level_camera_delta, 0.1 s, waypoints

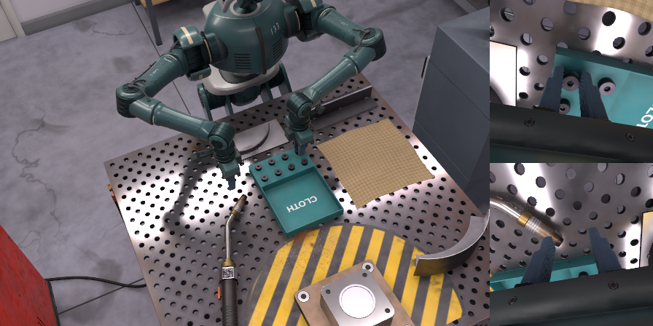R -157 1371 1009, -1 100 0, -40 0 92, 44. L 68 1419 1157, 0 100 1, 40 1 -91, 21. Base. Camera 2322, -6 79 61, 100 8 0

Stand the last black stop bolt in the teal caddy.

R500500501500498499500 L500505500500500500513 B500500500
